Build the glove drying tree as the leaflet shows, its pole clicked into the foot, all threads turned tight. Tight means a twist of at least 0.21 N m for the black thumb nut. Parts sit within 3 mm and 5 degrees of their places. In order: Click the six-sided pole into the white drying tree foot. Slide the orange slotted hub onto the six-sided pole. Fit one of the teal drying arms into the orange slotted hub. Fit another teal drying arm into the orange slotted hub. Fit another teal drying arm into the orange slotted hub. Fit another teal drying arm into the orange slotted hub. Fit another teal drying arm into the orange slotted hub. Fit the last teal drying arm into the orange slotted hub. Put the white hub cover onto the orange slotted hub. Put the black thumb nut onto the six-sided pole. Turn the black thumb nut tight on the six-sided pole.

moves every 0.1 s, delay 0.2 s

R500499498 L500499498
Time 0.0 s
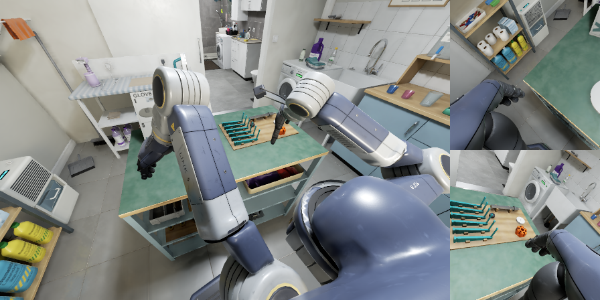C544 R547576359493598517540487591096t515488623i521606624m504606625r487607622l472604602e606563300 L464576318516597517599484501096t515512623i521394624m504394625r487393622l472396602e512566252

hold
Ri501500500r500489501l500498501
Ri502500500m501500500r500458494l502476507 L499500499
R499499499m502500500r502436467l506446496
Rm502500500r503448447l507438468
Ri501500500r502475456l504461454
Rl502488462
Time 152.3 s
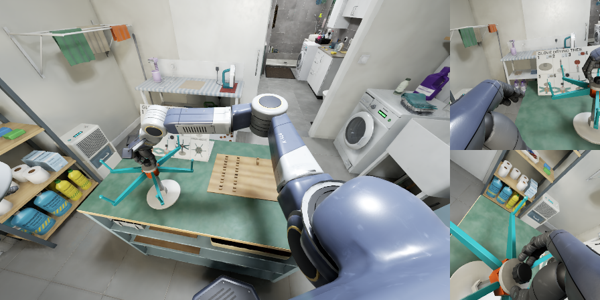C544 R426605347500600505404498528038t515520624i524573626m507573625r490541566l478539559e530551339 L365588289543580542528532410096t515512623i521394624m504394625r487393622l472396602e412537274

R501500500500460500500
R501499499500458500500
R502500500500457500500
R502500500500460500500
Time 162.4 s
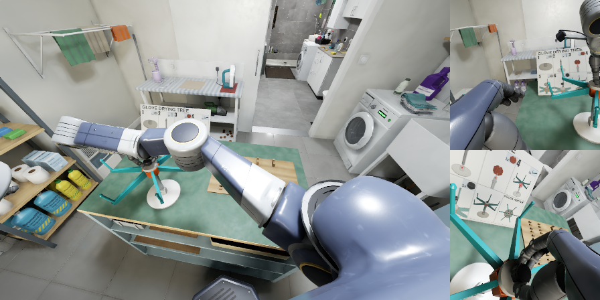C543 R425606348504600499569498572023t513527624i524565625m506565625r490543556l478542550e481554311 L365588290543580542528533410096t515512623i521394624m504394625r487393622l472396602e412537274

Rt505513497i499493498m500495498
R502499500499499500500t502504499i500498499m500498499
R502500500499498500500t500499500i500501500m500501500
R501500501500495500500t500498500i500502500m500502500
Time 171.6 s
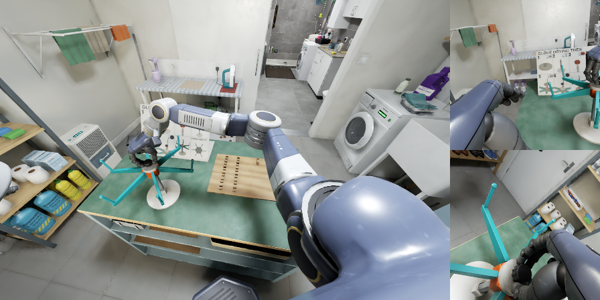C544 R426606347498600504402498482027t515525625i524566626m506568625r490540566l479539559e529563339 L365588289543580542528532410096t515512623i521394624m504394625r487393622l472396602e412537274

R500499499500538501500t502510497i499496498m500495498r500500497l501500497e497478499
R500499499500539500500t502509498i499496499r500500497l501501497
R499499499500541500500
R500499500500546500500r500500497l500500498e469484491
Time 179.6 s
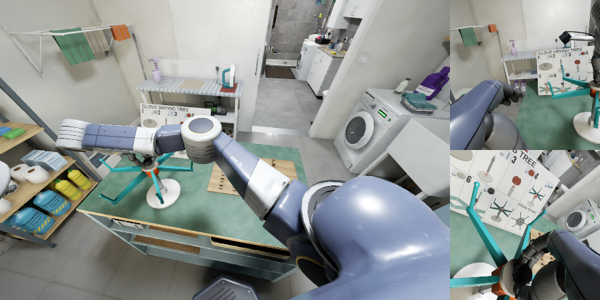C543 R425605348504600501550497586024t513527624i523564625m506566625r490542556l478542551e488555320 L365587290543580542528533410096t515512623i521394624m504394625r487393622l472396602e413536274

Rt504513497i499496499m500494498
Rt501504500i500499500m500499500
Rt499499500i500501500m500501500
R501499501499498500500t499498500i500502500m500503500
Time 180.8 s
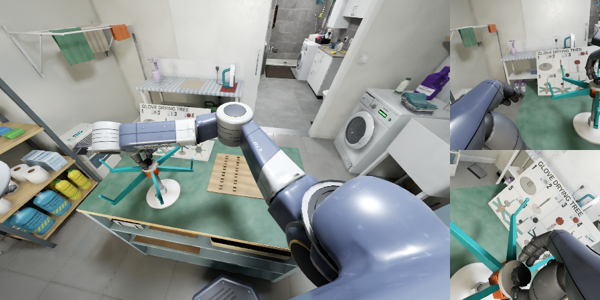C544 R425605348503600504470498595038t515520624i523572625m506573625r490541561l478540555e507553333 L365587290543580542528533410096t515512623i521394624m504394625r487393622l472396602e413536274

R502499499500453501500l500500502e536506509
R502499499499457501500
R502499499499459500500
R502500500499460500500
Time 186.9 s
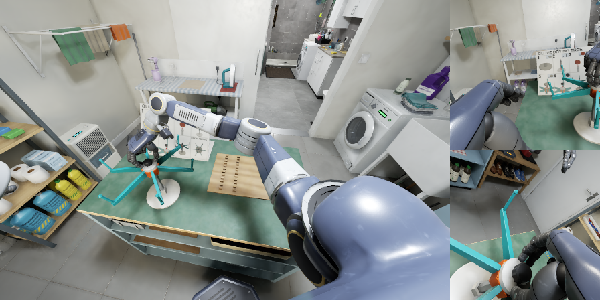C544 R426606347496600503413498450038t514520624i523573625m506573625r490540566l479539560e522568338 L365587289543580542528532410096t515512623i521394624m504394625r487393622l472396602e413536274

Rt501502500i500499500m500498500
R501499500500501500500t501505500i500491500m500495500
Ri500496500
R501499499500501500500t500504500i500496500m500495500
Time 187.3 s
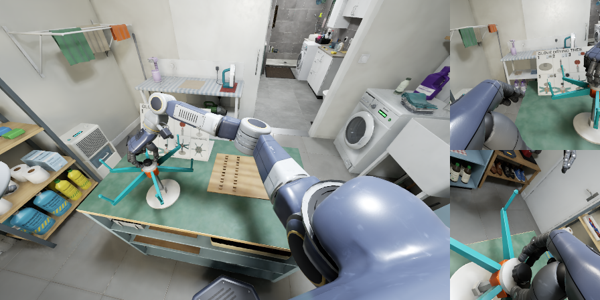C544 R426605347496600503413498451036t515521624i523572625m506572625r490540566l479539560e522567338 L365587289543580542528532410096t515512623i521394624m504394625r487393622l472396602e412536274

R502500499500502500500t500504500i500501500m500495500e500496501
R502500499500505500500
R502499499500519500500t500502500i500499500m500499500
R501499499500534500500t501507498i500496499m500497498r500500499l500501498
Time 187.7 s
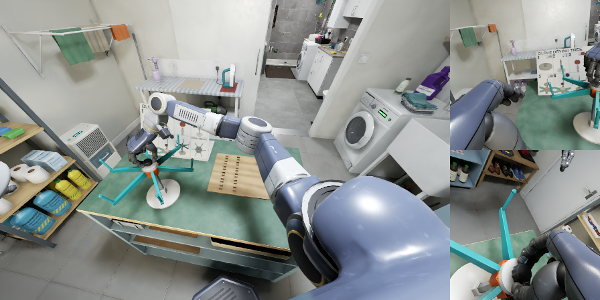C544 R426605347496600502412498453027t515526624i523568625m506567626r490540566l479539560e522566338 L365587289543580542528532410096t515512623i521394624m504394625r487393622l472396602e413536274

R501499499500540500500t502513496i499493498m500494497r500500497l501500497e520486504
R500499499500541501500m500493497
R500499499500540501500t502513497i499494499m500492497r500500497l501500497
R500499499500541500500t502514497i499494499m500491497r500500497
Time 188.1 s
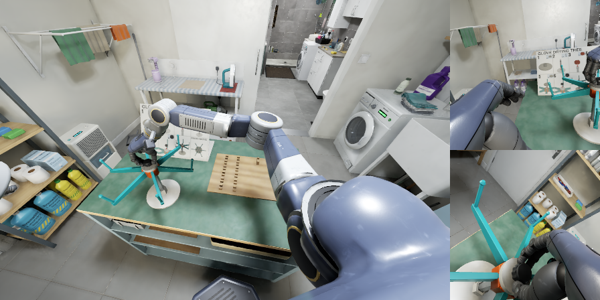C544 R426606347499600504400499501024t515528624i524567625m506567625r490540564l479539558e530564340 L365588289543580542528533410096t515512623i521394624m504394625r487393622l472396602e412537274

R499499500500542500500t502514496i499493498l500500497
R499499500500543501500t502515496i499493498m499491497r500500497l500500498
R500499500500548501500l500500498e464488490
R500499501500553500500r500501497l500501498
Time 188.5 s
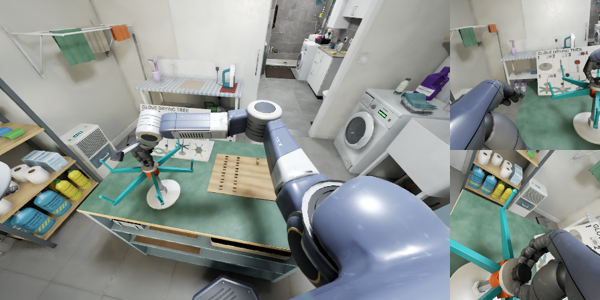C544 R426606347501600504419498559024t515527624i523565625m507566625r490540561l479539555e527555339 L365588290543580542528532410096t515512623i521394624m504394625r487393622l472396602e412537274

R499499502500556500500e448497479
R500499502500556500500
R501499502500554500500t502517495i500495499r500501498l500501499e448504470
R501499502500550499500
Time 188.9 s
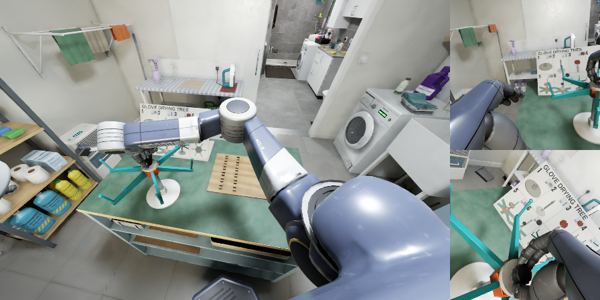C543 R425605348502600502485498599023t515526624i523565624m506565625r490541558l479540553e509551334 L365587290543580542528533410096t515512623i521394624m504394625r487393622l472396602e412536274

R502499501500534499500
R502499500500514500500t505517495i499497499m500493497r499502499l500501499
hold
hold
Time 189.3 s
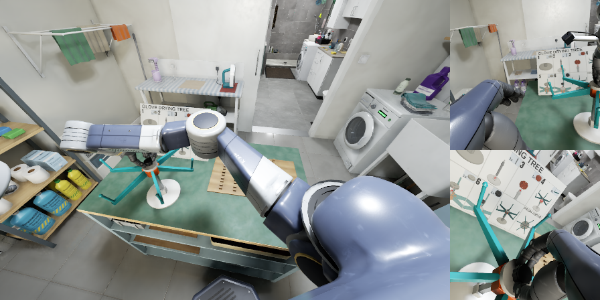C543 R426605348504600501543498590023t513527624i524564625m506566625r490542556l478541552e491553322 L365587290543580542528532410096t515512623i521394624m504394625r487393622l472396602e413536274

Rt504514496m500493497
R502499501500499500500t501506499i500498500m500497499
R502499501500498500500t499500500i500501500m500501500r500499500
R501499501499494500500t499498500i500502500m500502500
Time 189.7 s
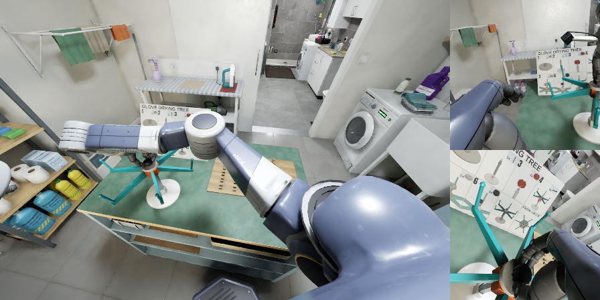C543 R425605348504600501543498590024t514527624i523565625m506566625r490543556l478542551e490553321 L365587290543580542528533410096t515512623i521394624m504394625r487393622l472396602e413536274

R501500500499477500500t500498500i500503500m500504500e519494515
R502500499499459500500t500497500i500504500m500504500
R504500498500450499500t501496500i500505500m500505500r500498502l500500502
R504500498500446500500t500496500i500505500r500498506l501498505e551498527
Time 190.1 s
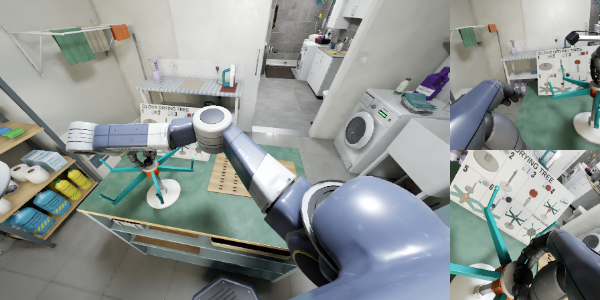C544 R425605348503600502520497598030t514523624i523567625m506569625r490542556l478542551e495552324 L365587290543580542528532410096t515512623i521394624m504394625r487393622l472396602e413536274

R503500497499444500500t501498500r500499505l500499503e552501523
R503499497499444500500t501500500r500500504l501498505
R502499497499449500500r500500502l500500503e541507512
R502499499499455501500r500500502
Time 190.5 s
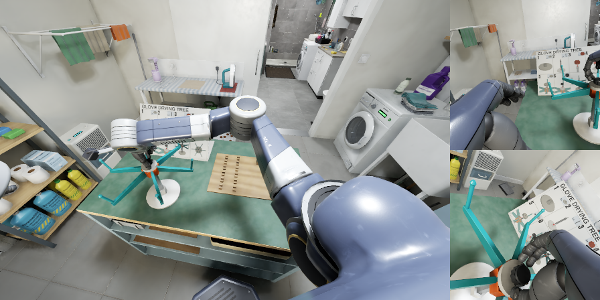C544 R426606347502600504443498582038t515519624i523572625m506573625r490540561l478540555e515551336 L365587289543580542528533410096t515512623i521394624m504394625r487393622l472396602e412536274

R502499499500458501500r500500502l500500502e522517505
R502500499500459501500r500500502
R502500500499460500500r500500502
R502500500499461500500r500500502
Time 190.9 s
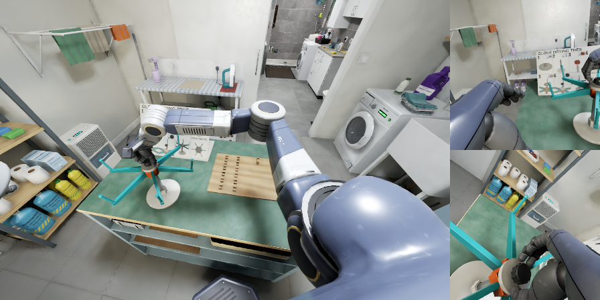C544 R426606347500600505404498527038t515520624i523573625m506573625r490540563l478540558e530556340 L365588289543580542528533410096t515512623i521394624m504394625r487393622l472396602e412536274

R501499499500459500500
R501500499500456500500l501499501e470511493
R502500499500463501500
R501499499500480501500
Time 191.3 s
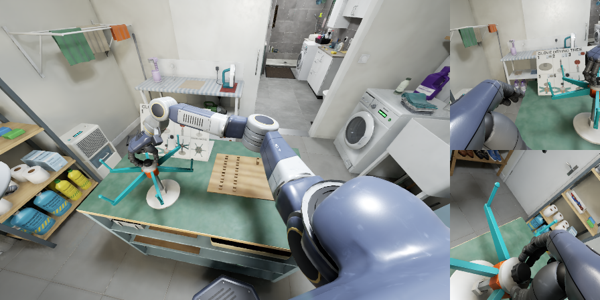C544 R426606347497600503406499467038t515520624i523573625m506573625r490540565l478540559e527565339 L365588289543580542528532410096t515512623i521394624m504394625r487393622l472396602e412536274

R502499499
hold
hold
hold
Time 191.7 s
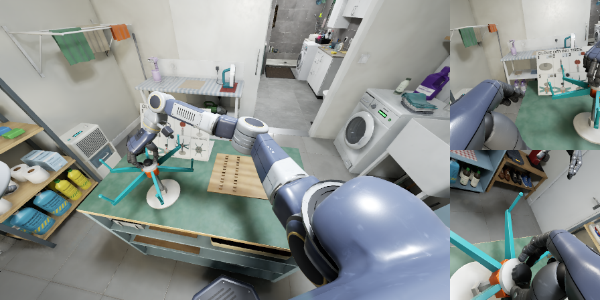C544 R427605347496600502418498443038t515520624i523573625m506573625r490540566l479539560e520566337 L365587289543580542528532410096t515512623i521394624m504394625r487393622l472396602e413536274

R501500500500501500500t500503500i500498500m501497500
Rt500512500i500490500m501489500
R501499499500501500500t500511500
Rt500503499i500499500m500499499
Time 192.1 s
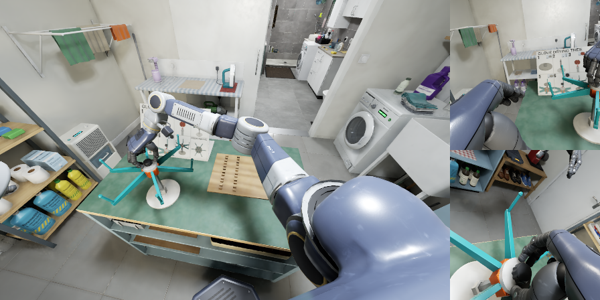C544 R426606347496600502417498444035t515522624i523572625m506571625r490540566l479539560e520566337 L365587289543580542528532410096t515512623i521394624m504394625r487393622l472396602e413536274

R502499499501502500500t501510497i499499499m499497498r500500498l500501498
R502500499500505500500t502521492i499493497m499492495r500500497l501500497
R501499499500520500500t503526491i499489497m499488495e516498504
R500499499500536500500t503524492i499489497r500500497l501500497
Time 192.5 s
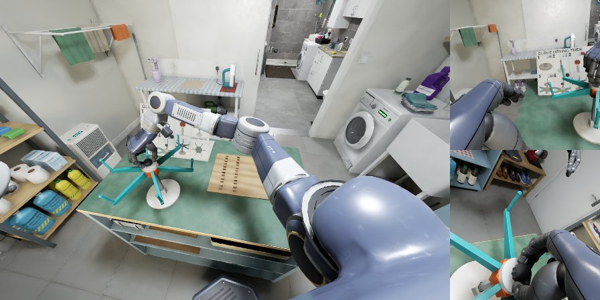C544 R427606347496600503416498446025t515527624i523568625m506568625r490540565l479539559e520566337 L365587289543580542528532410096t515512623i521394624m504394625r487393622l472396602e413536274

R500499498500542501500t503524492i498487497m500487496r500500497e523485506
R500499498500541501500t503525491l500500498
R499500499500540501500r500500497l500500498
R499500499500540500500m499487495l500500498e493489499
